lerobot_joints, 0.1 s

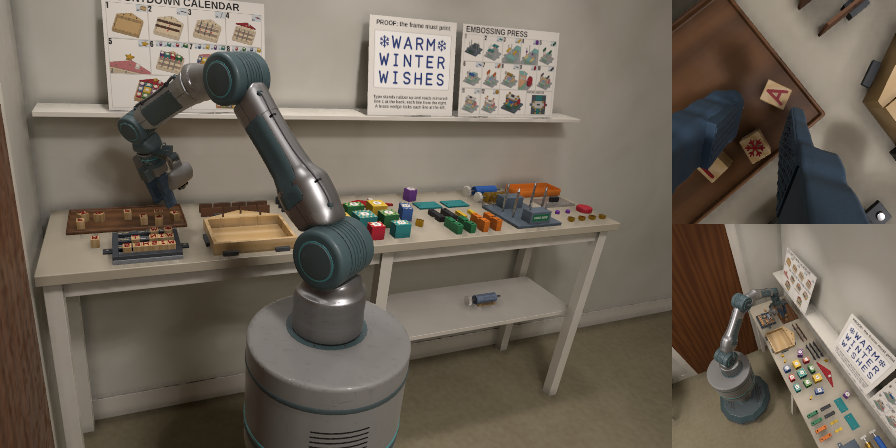R joints -44 37 84 -24 60 -80, 546 371 71, 27 -24 -93, -69 -72 -1, 31. Torso joints 39. Base. Camera -867 212 609, 90 -21 -38, -19 -98 9
{"j1.pos": -43.8, "j2.pos": 37.3, "j3.pos": 83.7, "j4.pos": -24.5, "j5.pos": 59.6, "j6.pos": -79.7, "grip.pos": 34, "t1.pos": 39.2, "forward.pos": 0.0, "left.pos": 0.0, "turn_left.pos": 0.0}

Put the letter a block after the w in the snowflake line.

{"j1.pos": -41.8, "j2.pos": 39.8, "j3.pos": 81.3, "j4.pos": -25.1, "j5.pos": 62.1, "j6.pos": -74.4, "grip.pos": 34, "t1.pos": 39.3, "forward.pos": 0.0, "left.pos": 0.0, "turn_left.pos": 0.0}
